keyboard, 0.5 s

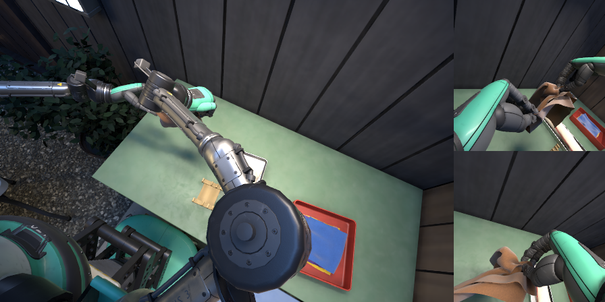R -60 516 372, -4 100 6, 77 0 64, 0, tips 16 41 123, 24 54 125, 6 53 124, -10 43 56, -22 41 51. L -198 549 401, 74 41 -54, -62 8 -78, 0, tips 13 -41 125, 23 -47 125, 4 -49 126, -13 -47 122, -28 -48 109. Base. Camera 1560, 5 90 43, 100 -5 0

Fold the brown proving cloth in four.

R> d3 f8 s6 k1 q13 l1 L> a1 r13 s1 i5 e8 j4
